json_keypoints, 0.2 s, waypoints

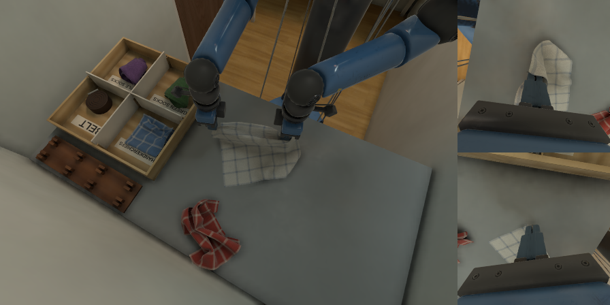R 402 -174 101, 1 0 -100, -94 -34 -1, 2. L 325 40 101, 1 1 -100, 94 34 1, 2. Base. Camera 664 68 731, -30 -22 -93, -50 86 -4
{"right": {"points": [401.1, -174.7, 221.1, 412.3, -170.5, 101.2, 392.1, -177.9, 101.0]}, "left": {"points": [323.6, 38.9, 220.9, 334.9, 43.8, 101.1, 314.4, 36.4, 100.8]}, "base": [0.0, 0.0, 0.000]}

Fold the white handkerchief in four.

{"right": {"points": [371.1, -191.0, 191.0, 385.6, -185.7, 71.5, 366.9, -192.6, 70.6]}, "left": {"points": [293.7, 28.0, 195.9, 305.6, 32.8, 76.2, 286.8, 26.0, 75.7]}, "base": [0.0, -0.7, 0.000]}
